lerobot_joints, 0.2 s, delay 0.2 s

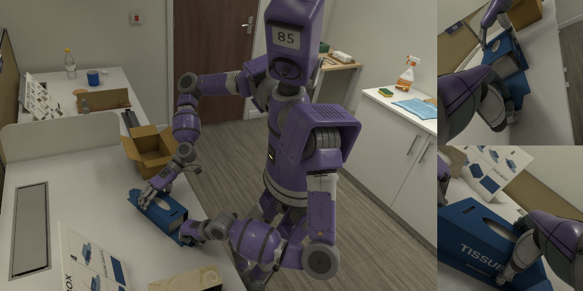R joints 83 46 -117 111 -14 -41 99, 443 -77 873, 27 15 -95, 83 47 31, 95, tips 11 -4 125, 21 109 122, 4 104 126, -11 109 121. L joints 19 44 -41 115 39 -45 -4, 350 96 832, 6 -8 -99, -65 75 -10, 1, tips 18 -36 104, 18 -61 107, 6 -43 75, -10 -40 66. Torso joints 513. Base. Camera 539 805 1769, -28 -77 -57, -95 29 8
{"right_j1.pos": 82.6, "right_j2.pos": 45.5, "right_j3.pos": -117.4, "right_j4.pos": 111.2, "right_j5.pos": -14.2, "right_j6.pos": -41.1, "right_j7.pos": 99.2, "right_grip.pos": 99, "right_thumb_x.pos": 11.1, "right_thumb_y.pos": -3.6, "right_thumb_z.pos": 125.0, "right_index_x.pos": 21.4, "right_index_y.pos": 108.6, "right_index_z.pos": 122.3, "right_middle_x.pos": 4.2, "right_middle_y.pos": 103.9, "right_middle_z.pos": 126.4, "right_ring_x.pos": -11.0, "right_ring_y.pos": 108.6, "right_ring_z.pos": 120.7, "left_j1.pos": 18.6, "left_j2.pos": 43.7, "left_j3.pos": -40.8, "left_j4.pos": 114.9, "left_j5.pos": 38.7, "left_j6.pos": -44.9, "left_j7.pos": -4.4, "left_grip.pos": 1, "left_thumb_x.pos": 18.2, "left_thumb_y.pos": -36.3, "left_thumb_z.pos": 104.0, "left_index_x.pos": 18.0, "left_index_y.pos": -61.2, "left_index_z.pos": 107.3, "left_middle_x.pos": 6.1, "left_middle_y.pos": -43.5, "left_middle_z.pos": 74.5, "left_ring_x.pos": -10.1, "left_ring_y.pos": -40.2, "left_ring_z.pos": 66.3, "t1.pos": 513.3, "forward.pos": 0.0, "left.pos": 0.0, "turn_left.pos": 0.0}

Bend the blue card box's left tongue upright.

{"right_j1.pos": 82.9, "right_j2.pos": 45.4, "right_j3.pos": -117.6, "right_j4.pos": 111.2, "right_j5.pos": -13.8, "right_j6.pos": -41.1, "right_j7.pos": 98.9, "right_grip.pos": 83, "right_thumb_x.pos": 11.3, "right_thumb_y.pos": 14.2, "right_thumb_z.pos": 127.1, "right_index_x.pos": 21.3, "right_index_y.pos": 93.4, "right_index_z.pos": 126.5, "right_middle_x.pos": 4.3, "right_middle_y.pos": 96.9, "right_middle_z.pos": 127.2, "right_ring_x.pos": -10.2, "right_ring_y.pos": 107.7, "right_ring_z.pos": 120.6, "left_j1.pos": 16.8, "left_j2.pos": 46.8, "left_j3.pos": -39.2, "left_j4.pos": 117.7, "left_j5.pos": 40.6, "left_j6.pos": -42.0, "left_j7.pos": -4.4, "left_grip.pos": 6, "left_thumb_x.pos": 17.2, "left_thumb_y.pos": -31.1, "left_thumb_z.pos": 107.9, "left_index_x.pos": 18.2, "left_index_y.pos": -61.5, "left_index_z.pos": 107.6, "left_middle_x.pos": 6.1, "left_middle_y.pos": -43.4, "left_middle_z.pos": 74.6, "left_ring_x.pos": -10.1, "left_ring_y.pos": -40.7, "left_ring_z.pos": 65.8, "t1.pos": 513.1, "forward.pos": -0.1, "left.pos": -0.2, "turn_left.pos": 0.0}
